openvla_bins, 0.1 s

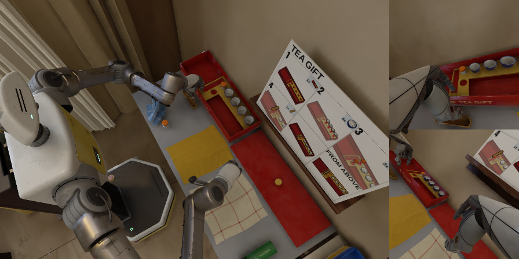R 137 177 990, 17 26 95, 63 -77 10, 35, tips 13 16 134, 16 86 136, 7 47 80, -11 43 71. L 19 -183 1228, 20 46 86, -55 78 -29, 27, tips 14 -21 134, 16 -81 136, 7 -47 80, -11 -43 71. Base. Camera 1169, -6 -39 -92

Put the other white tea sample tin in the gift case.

128 128 128 128 128 128 85 128 128 128 128 128 128 128 128 128 128 128 128 116 136 126 130 131 136 67 128 128 128 128 128 128 128 128 128 128 128 128 128 128 128
